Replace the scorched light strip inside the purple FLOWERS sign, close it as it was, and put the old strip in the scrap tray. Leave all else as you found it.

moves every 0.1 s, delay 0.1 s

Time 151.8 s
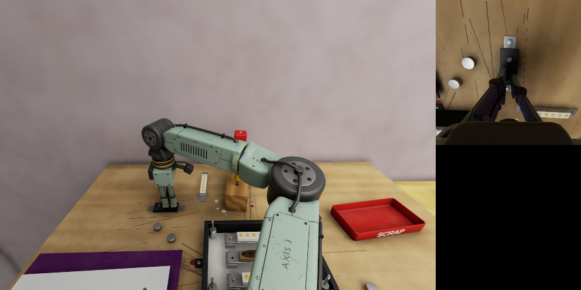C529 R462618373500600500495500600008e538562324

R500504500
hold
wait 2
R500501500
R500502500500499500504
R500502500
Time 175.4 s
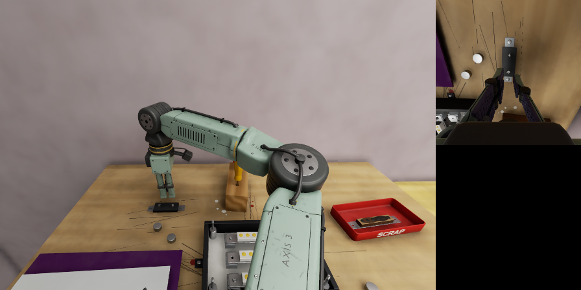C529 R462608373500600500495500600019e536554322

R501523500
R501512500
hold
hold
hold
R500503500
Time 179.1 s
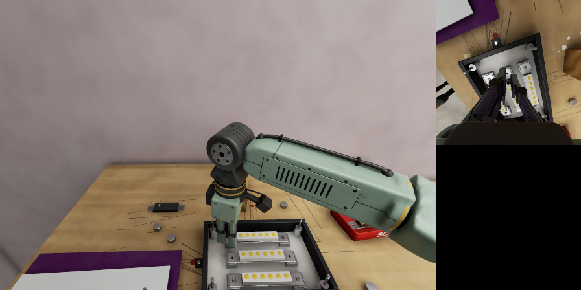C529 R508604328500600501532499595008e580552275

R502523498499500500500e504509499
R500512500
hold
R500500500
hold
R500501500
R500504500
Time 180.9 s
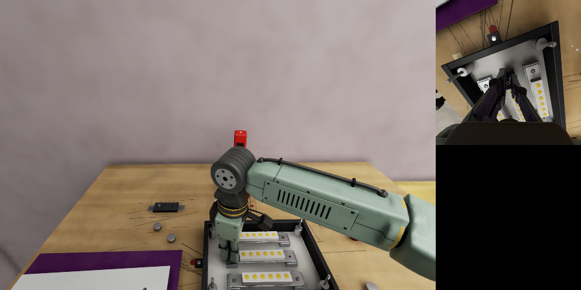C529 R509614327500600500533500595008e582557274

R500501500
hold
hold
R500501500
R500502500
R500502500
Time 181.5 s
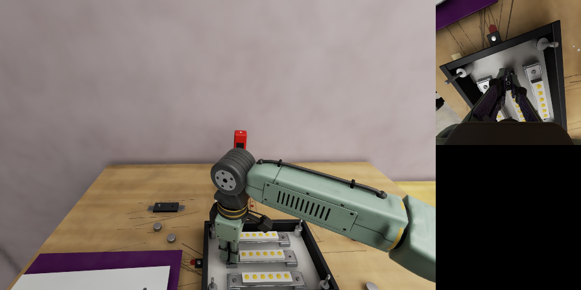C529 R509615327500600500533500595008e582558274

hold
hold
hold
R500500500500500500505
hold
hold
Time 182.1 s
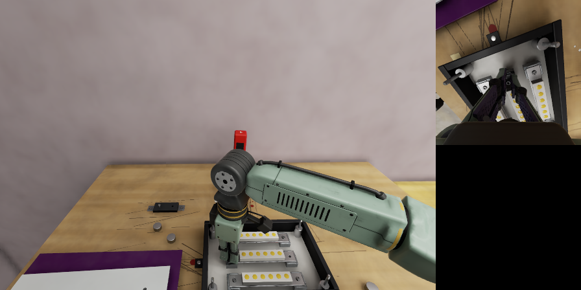C529 R509616327500600500533500595009e582558274

hold
hold
hold
R500489500500500500505
R500476500
R499467501500501500500e495484498
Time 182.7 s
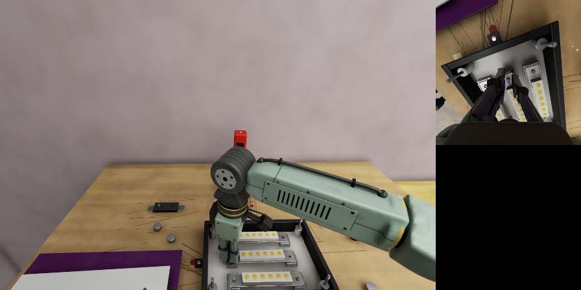C529 R509613327500600500533500595014e582558274

R496466504500503500500e492479501
R487475511500509500500
R476487520500515500500
R466496529500522500500e476494543
R460499533500527500500e472505553
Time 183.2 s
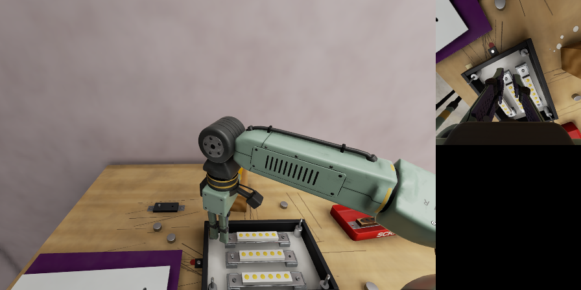C529 R502600333500600500547500588018e577548278

R457501535500529500500e468506553
R458500536500528500500e464498544
R458500536501528500500e463503542
R457500536501528500500e461503539
R457501536501529500500
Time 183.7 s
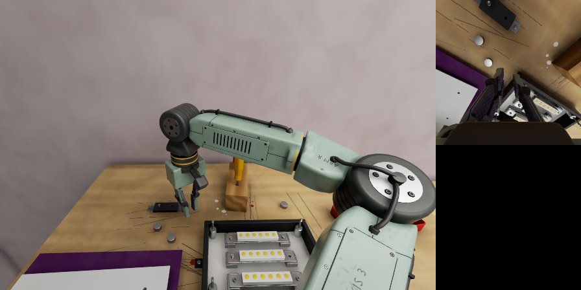C529 R480600351500600499585500553018e559549304

R457500536501529500500
R458500535501528500500e456507529
R459501535501527501500e456511527
R466507529501523500500
R476512521501517500500
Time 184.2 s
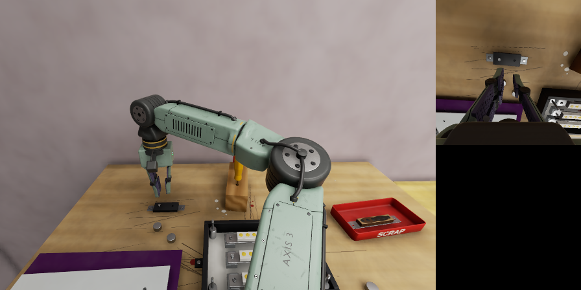C529 R458600370500600499600500505018e535551321

R487524512502509500500
R496534505501503501500
R500534501e504514504
R500524500
R500512500501500500500
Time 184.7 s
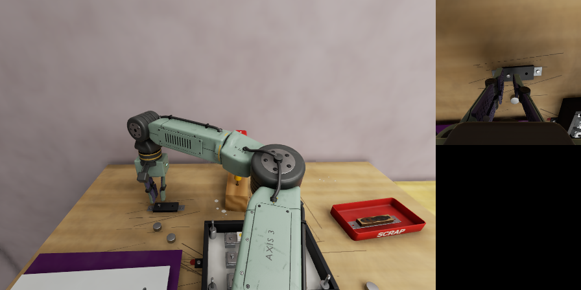C529 R453614374500600499600500493018e529557326

hold
hold
R500500500
R500501500
R500504500
R500507500
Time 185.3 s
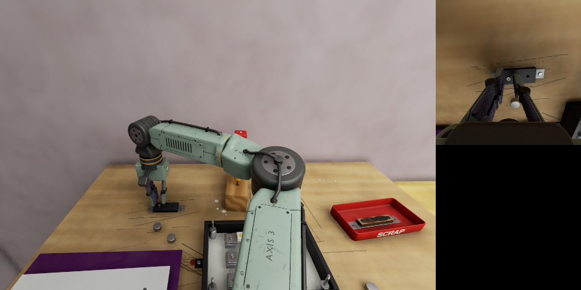C529 R453616374500600500600500493018e529558326

R500508500
R500508501
hold
R500502500
R500501500500500500491
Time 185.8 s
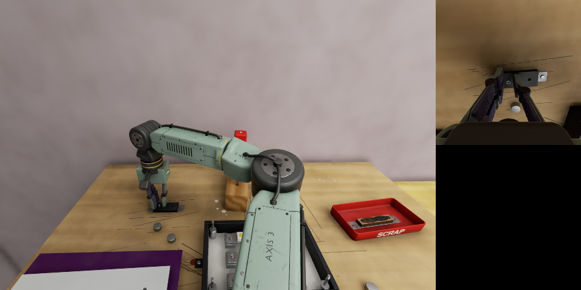C529 R453619375500600500600500493018e530560327

hold
hold
hold
hold
R500500500500500500497
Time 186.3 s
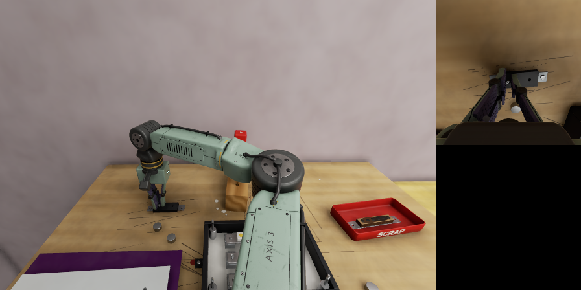C529 R453620375500600500600500493009e530560327

hold
hold
R500491500
R500481500
R500469500e497484496
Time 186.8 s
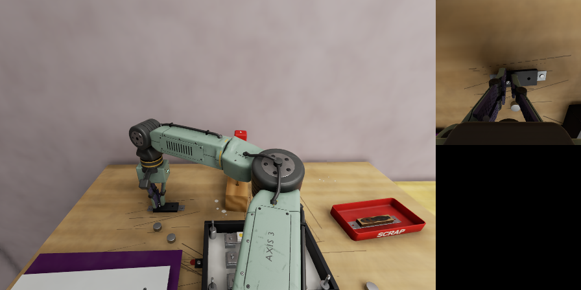C529 R453617375500600500600500493008e530560327

R501462499e496480495
R505463497500503500500e501481493
R512472494500507500500e509485491
R525485488500514500500e523488486
R537494482499520500500e536490480
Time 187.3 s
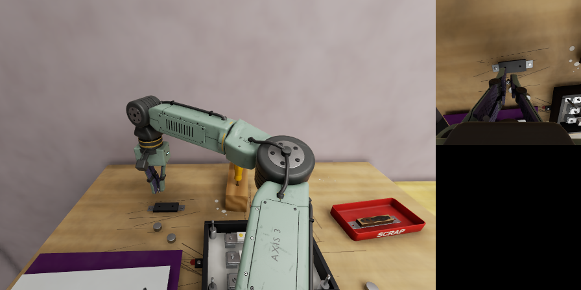C529 R456601373500600501599500486008e530551324

R546499477499525500500e544499478
R549500476499527500500e546507476
R551501476500528500500
R551500475500528499500
R550500474499528499500
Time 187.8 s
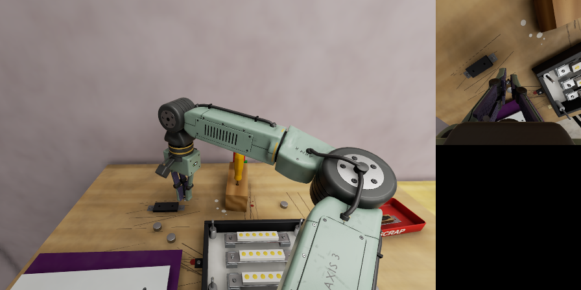C529 R481600360500600501582501443008e552550311

R549500475499527500500e536494459
R550500476499527500500e534493455
R550500476499527500500e533504458
R550500475499528500500e532514459
R550501476499527500500
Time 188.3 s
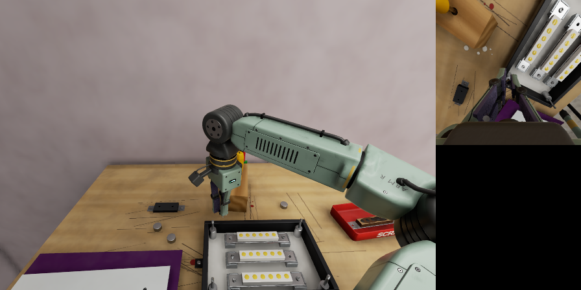C529 R507600347500600501545501410008e572549288

R550501476499527499500
R550500475499528499500
R549500476499527500500
R549501476500527500500e511499448
R546501477500525500500e506498454
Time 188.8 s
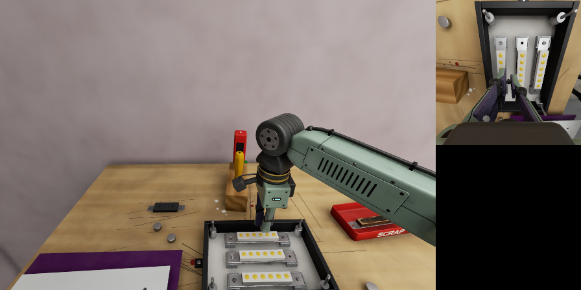C529 R533600334500600500496500400008e584552263

R539503480499522499500e504499461
R527514487499515500500
R515524493500508500500
R505525498
R501521499
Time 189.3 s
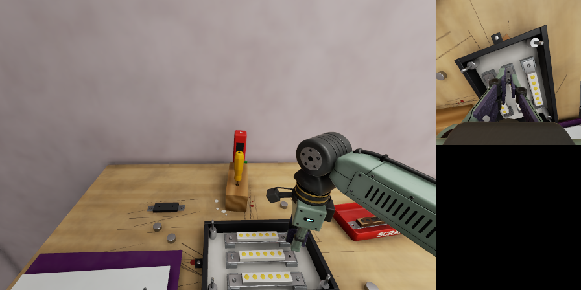C529 R548607326499600500467500406008e586555245

R500512500
hold
hold
hold
R500503500
R500507500
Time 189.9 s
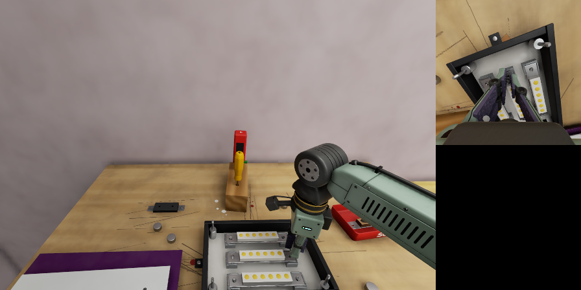C529 R548611326500600500467500405008e587557244

R500508500
R500505501
hold
R500501500
hold
hold
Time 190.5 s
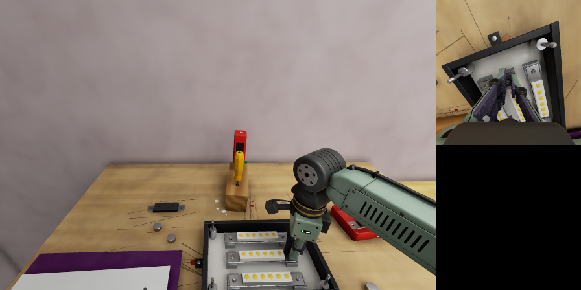C529 R549614326500600500467500405008e588559245

R500502500
R500504500
hold
hold
hold
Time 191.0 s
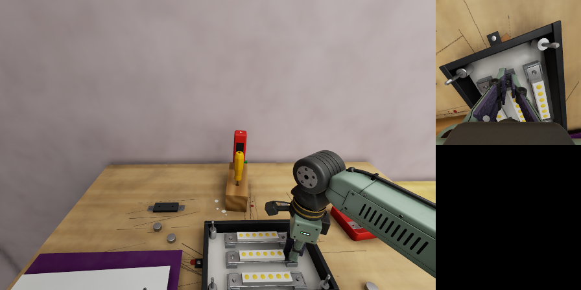C529 R549615326500600500467500405008e588560245

R500501499
R500503499
hold
hold
hold
R500500500499500500504
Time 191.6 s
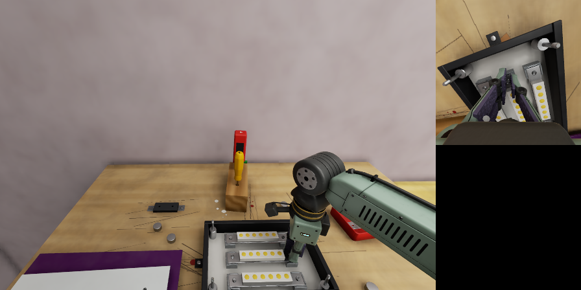C529 R549616326500600500467500405008e588560244

hold
hold
hold
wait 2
R500489500501500500506e497491498
R500477500
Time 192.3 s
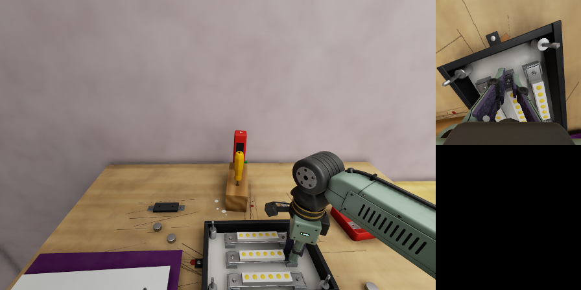C529 R549616326500600500467499405012e588560245

R500466501
R499463503500498500500
R499468512502493500500
R498476523505486500482
R497487537508478500500e501506524
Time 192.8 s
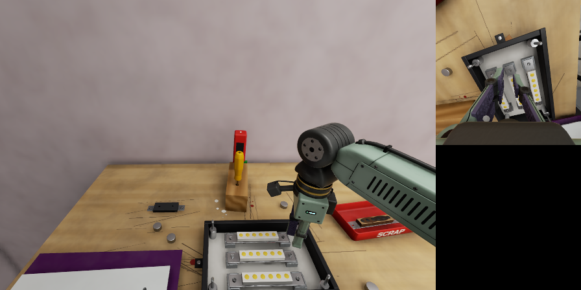C529 R548600328500600502472502404018e586553246

R496493548511470500500e501512530
R495495553512467500500e501517532
R495495555513466501500e500521534
R495495554513467501500e498521534
R494495555513466500500e496520534
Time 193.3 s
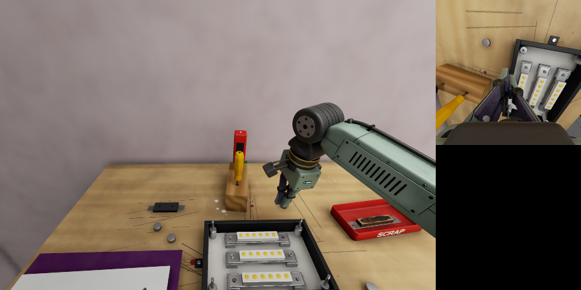C529 R546595352494598518522519404000e586559262

R494495556514465500500e494520534
R495495554514466500500e491519536
R495495555514466501500e488518537
R494495555513466501500e483515540
R494495552513468500500e480511540
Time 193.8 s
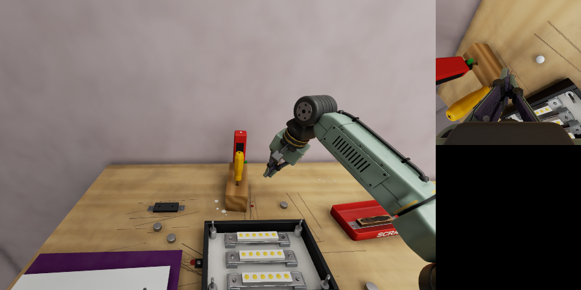C529 R544592381476592531572538442000e582569281

R495495548513470500500e477509540
R497497537510477500500e480504530
R498499525507485500500
R499498512504493500500
R499499504
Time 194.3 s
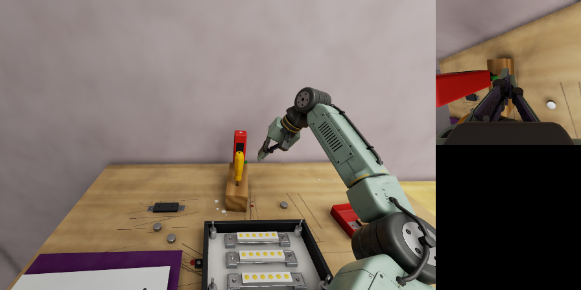C529 R542590402460586532588545488000e571572299

hold
hold
R495510501500500500500
R488519502499499500500
R484522502
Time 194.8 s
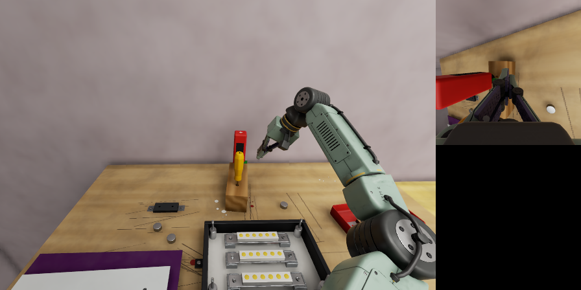C529 R541591404460586532588546490000e571573300

R484519502
R486511501499500501500
R487505501
R489500501
R490499501
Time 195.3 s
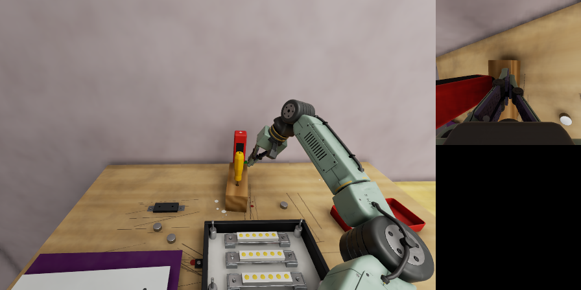C529 R533599404459586531588546490000e570578302

R493499501
hold
R500500500
hold
R501500500
R509499499e503497495
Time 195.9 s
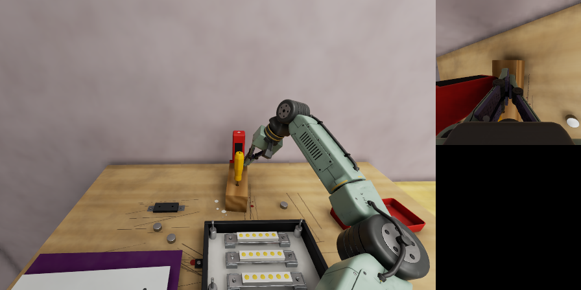C529 R530599405459586531588546490000e569578303

R519497499e503495496
R523489500e501492497
R521482501500500500530
R516480502
R510483502
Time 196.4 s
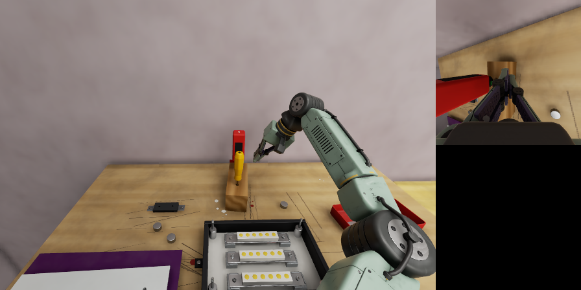C529 R540593405459586531588546490001e570575302

R505491502
R502497501
hold
hold
R501498505499499494538
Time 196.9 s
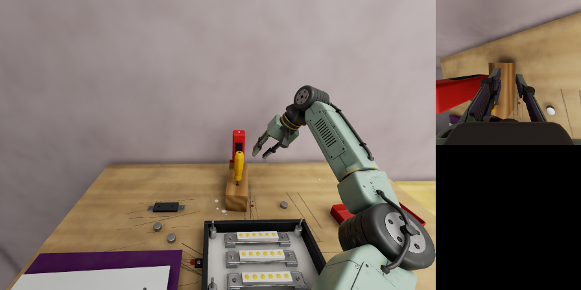C529 R541590405459586531588546490030e568572303

R501496511498499488500
R500493517496499482500
R501491521495499478500
R500489521494499477500
R498490520495500478500
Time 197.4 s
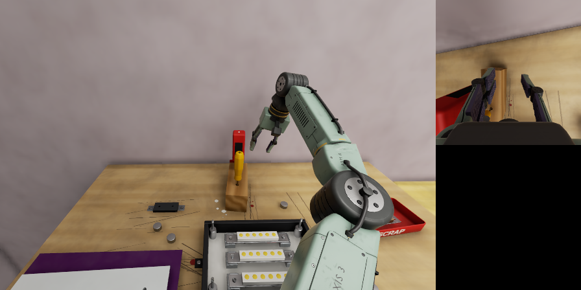C529 R542587413483596524597520490056e557562312

R487492516497500483500
R475496512498500488500
R463499508e475494511
R457501505e484496506
R463503495
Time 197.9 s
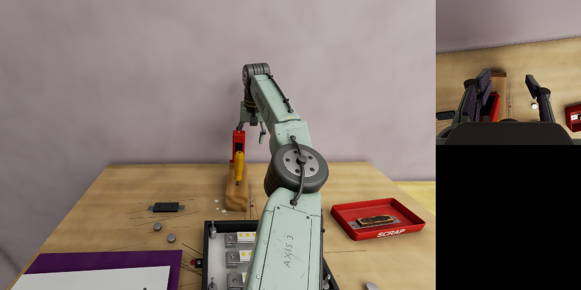C529 R530584420504598519599498489068e536555323

R476505484500500500490
R489505474
R495505470
R498505471
R498504477499500501472e521499486
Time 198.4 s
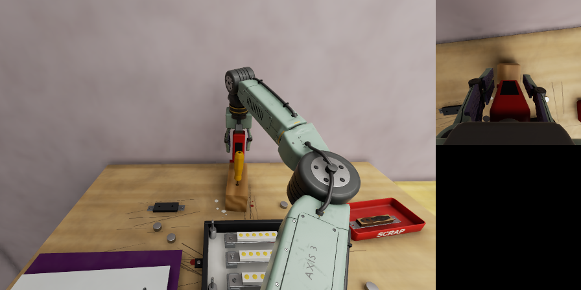C529 R520587409505598520599497489058e546555318

R499502486
hold
hold
R500501500
hold
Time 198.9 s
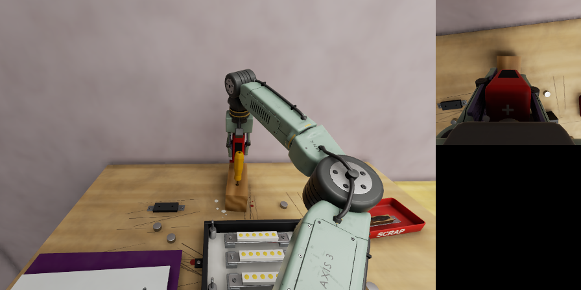C529 R520587404504598519599498489042e552555314

hold
hold
hold
hold
R500489500
R500477500501500501500
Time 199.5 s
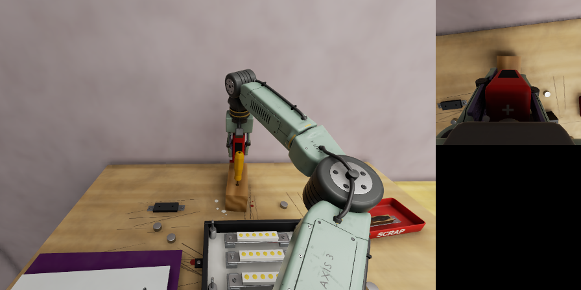C529 R520587404504598519599498489041e552555314

R501464499
R501460498502500501500
R501465499
R501474499
R500486500e495491497
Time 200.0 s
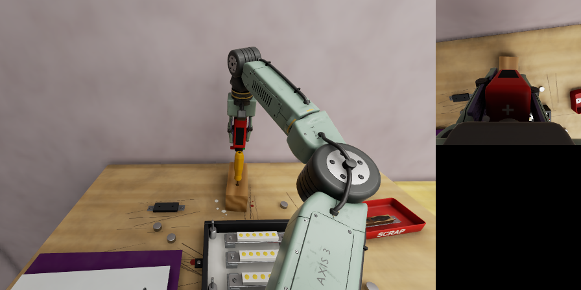C529 R521572404503598521599500489041e547549314

hold
hold
hold
R512499498500498501500
R524499495500496501500
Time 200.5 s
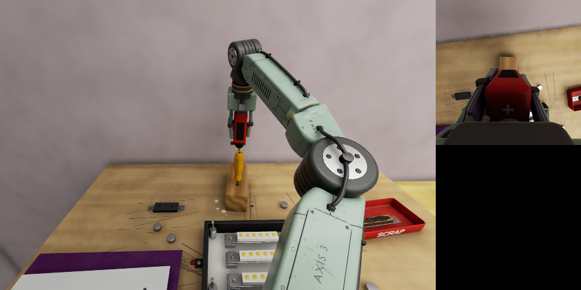C529 R521569404503598521599500489041e546546313

R537499489500494501500
R540499482500492500500e529504477
R537499468500491500500e537503469
R528499457500491500500e540505462
R515499449500491500500e538506460
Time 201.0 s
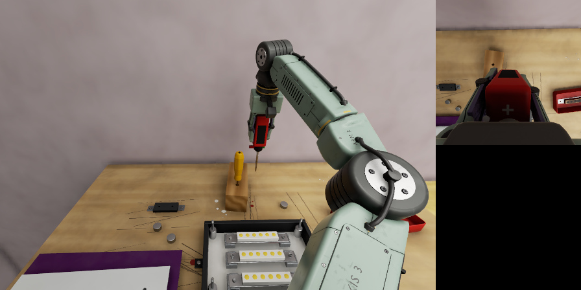C529 R538569395499598522600500501041e559548304

R502499447499491501500e532506462
R488499447499491500500e525505466
R478499449499491500500e518504472
R472500451498491500500e513503478
R470499452498491501500e511501479
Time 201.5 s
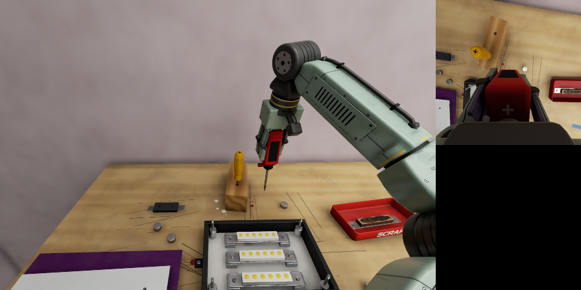C529 R537568369496597522598500517041e575551284

R470499453499491501500e509491472
R469499452499491501500e507489472
R469499451499491500500e506495479
R470499452499491500500e505500485
R472500456499491501500e504501489
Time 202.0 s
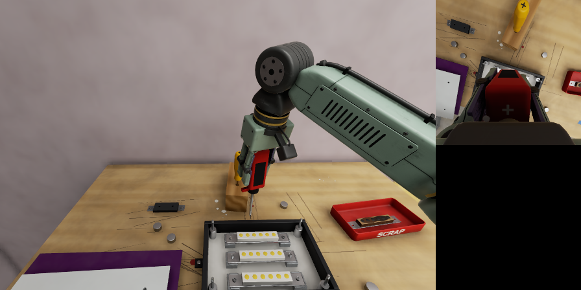C529 R522569344493598521594500533041e580549271

R476502463499493501500e503502492
R483510474499495501500e504506495
R490519485e505510496
R495522494
R498520498499499500500
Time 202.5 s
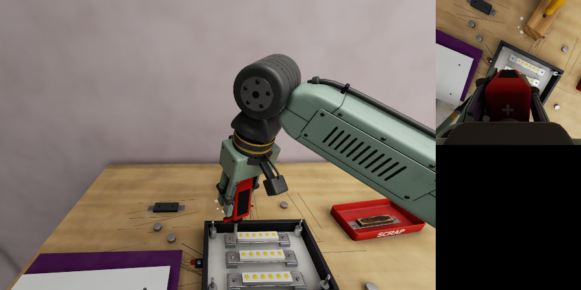C529 R511573327490598520590500543041e583552266

R500511500
R500502500500500500500
hold
hold
R500501500
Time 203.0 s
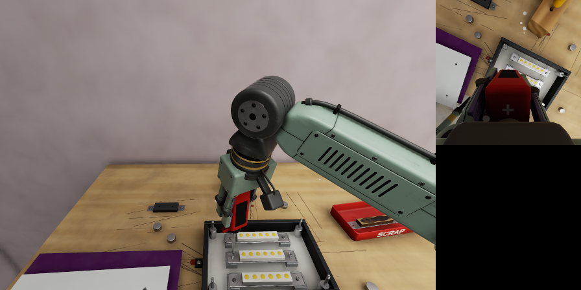C529 R510579326490598519590501544041e584555266

R500502501
R500503501
R499504500
R499506499
R500506500
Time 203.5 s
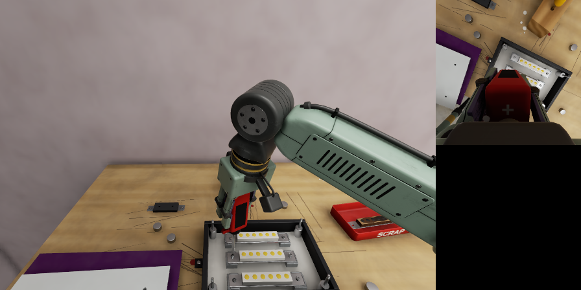C529 R510581327490598519590501544041e584556266

R501506500
R500508500
R500509500
hold
hold
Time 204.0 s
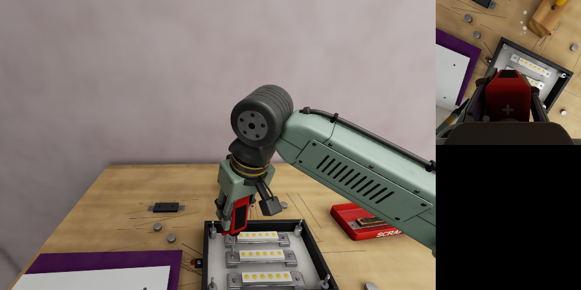C529 R510582327490598520590501544041e584557266

hold
hold
R500509500
hold
R500509500
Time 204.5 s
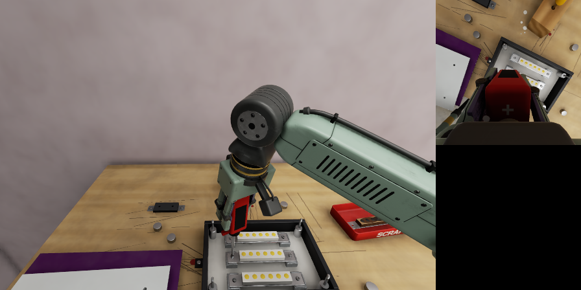C529 R510582327490598520590501544041e584557266

hold
R500509501
hold
R500509500
R500509500
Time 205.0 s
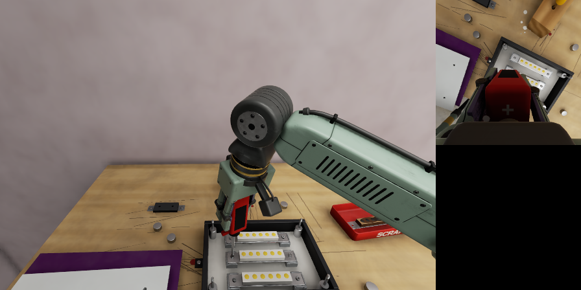C529 R510582327490598519590501544041e584557266

hold
hold
R500509501
hold
R500509500
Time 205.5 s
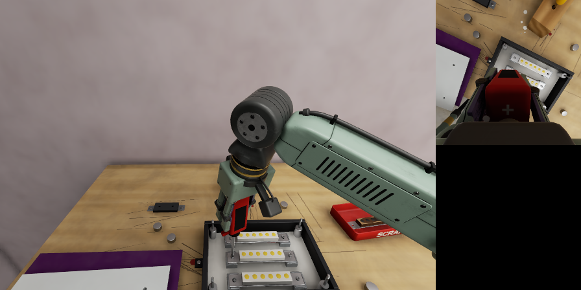C529 R510582327490598520590501544041e584557266

R500509500
hold
hold
R500509500
R500509500
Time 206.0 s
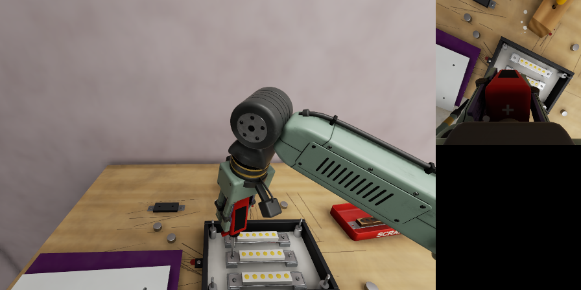C529 R510582327490598520590500544041e584557266

hold
R500509501
hold
hold
R500509500
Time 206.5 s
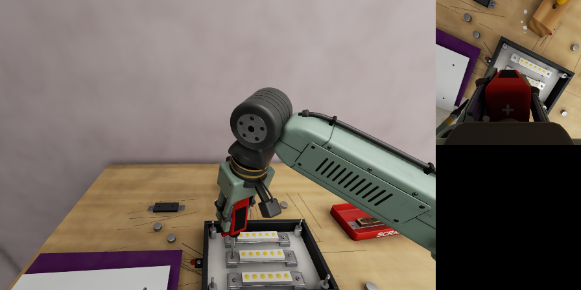C529 R510583327490598520590501544041e584557266

hold
hold
hold
hold
hold
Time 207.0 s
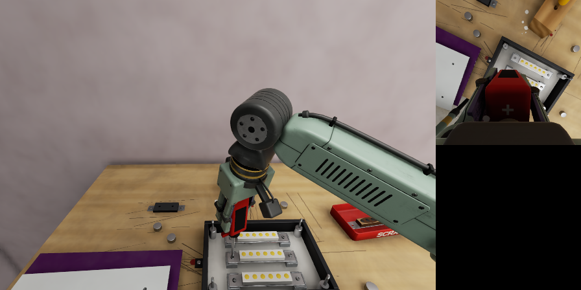C529 R510583327490598520589500545041e585558267

R501504500499500500500
R500499500499498500500
R500490500499498500500e498494501
R501481499e497489500
R508480499e499492496
